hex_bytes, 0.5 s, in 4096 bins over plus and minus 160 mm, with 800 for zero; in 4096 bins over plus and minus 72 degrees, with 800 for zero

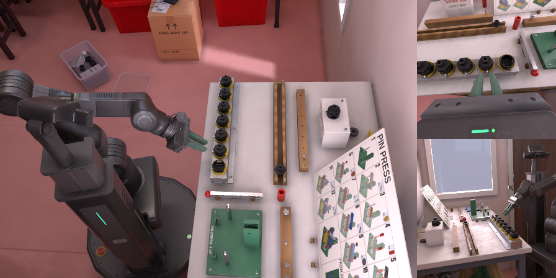R -136 1076 713, 71 70 -6, -9 0 -100, 16. Base. Camera 1155, -9 82 56, 99 11 0

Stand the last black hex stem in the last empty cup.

BB98F8A518016477FEB88800800800
